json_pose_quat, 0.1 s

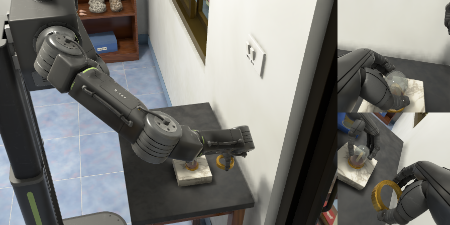R 528 -250 159, 0 0 -100, 23 97 0, 49, tips 13 9 105, 17 71 105, 4 70 105, -10 62 102, -23 65 92. L 456 -131 83, 31 -60 -73, -89 -45 -1, 39, tips 14 -12 105, 18 -62 106, 3 -65 105, -11 -61 102, -23 -59 92. Base. Camera 127 -1109 1088, 19 76 -62, 97 -24 0
{"right": {"position": [0.528, -0.250, 0.159], "rotation": [0.002, 0.114, 0.993, -0.001], "gripper": 0.049, "thumb": [0.013, 0.009, 0.105], "index": [0.017, 0.071, 0.105], "middle": [0.004, 0.070, 0.105], "ring": [-0.010, 0.062, 0.102], "little": [-0.023, 0.065, 0.092]}, "left": {"position": [0.456, -0.131, 0.083], "rotation": [0.187, 0.791, -0.492, 0.313], "gripper": 0.039, "thumb": [0.014, -0.012, 0.105], "index": [0.018, -0.062, 0.106], "middle": [0.003, -0.065, 0.105], "ring": [-0.011, -0.061, 0.102], "little": [-0.023, -0.059, 0.092]}, "base": [0.000, 0.000, 0.000]}

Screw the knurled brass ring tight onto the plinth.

{"right": {"gripper": 0.034, "thumb": [0.015, 0.044, 0.095], "index": [0.017, 0.049, 0.102], "middle": [0.005, 0.057, 0.102], "ring": [-0.011, 0.060, 0.101]}, "left": {"position": [0.446, -0.111, 0.104], "gripper": 0.057, "thumb": [0.013, -0.002, 0.105], "index": [0.018, -0.075, 0.105], "middle": [0.003, -0.076, 0.105], "ring": [-0.011, -0.073, 0.102], "little": [-0.023, -0.076, 0.092]}}
